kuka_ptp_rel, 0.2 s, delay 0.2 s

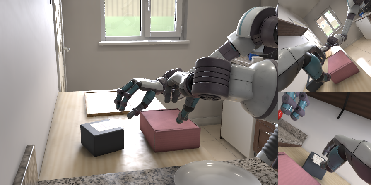R joints 72 25 -53 105 -13 -56 59, 867 28 118, 70 13 -70, 69 13 71, 28, tips 21 33 153, 29 81 155, 6 82 154. L joints 91 48 -53 77 133 -79 -78, 773 215 172, 1 -51 -86, 14 85 -50, 61, tips 21 -17 153, 30 -99 155, 6 -99 154. Torso joints 428. Base. Camera 1194 947 445, -36 -89 -26, -93 38 0

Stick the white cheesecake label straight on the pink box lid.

R: PTP_REL {A1 -0.57, A2 -0.19, A3 0.03, A4 -0.70, A5 -0.75, A6 0.81, A7 0.33}
R: GRIP(28.3)
L: GRIP(61.4)
